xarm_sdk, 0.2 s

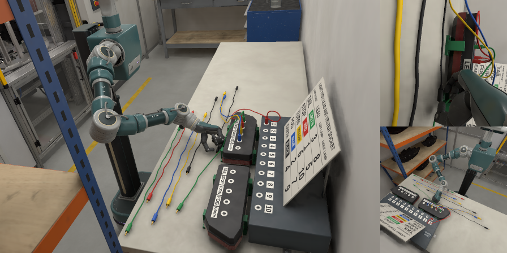R 554 -255 12, 45 -60 -66, 80 60 0, 11, tips 18 28 107, 18 65 108, 6 43 75, -10 40 67, -22 39 59. Base. Camera 777 -1197 788, -28 79 -55, 96 27 -10
arm.set_servo_cartesian([554.4, -254.7, 11.8, 179.8, 48.5, 126.8])
arm.set_gripper_position(94)
arm.move_thumb(17.9, 28.5, 106.7)
arm.move_index(17.7, 65.0, 107.6)
arm.move_middle(6.0, 43.2, 74.8)
arm.move_ring(-10.1, 39.9, 66.7)
arm.move_little(-21.8, 39.3, 59.1)
base.move(0.0, 0.0, 0.0)

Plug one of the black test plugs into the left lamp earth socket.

arm.set_servo_cartesian([558.1, -258.1, 0.1, 180.2, 48.6, 126.5])
arm.set_gripper_position(103)
arm.move_thumb(17.8, 28.4, 106.7)
arm.move_index(17.9, 66.7, 108.1)
arm.move_middle(6.0, 43.4, 74.9)
arm.move_ring(-10.1, 39.9, 66.1)
arm.move_little(-21.6, 39.3, 59.2)
base.move(-0.1, 0.0, 0.0)
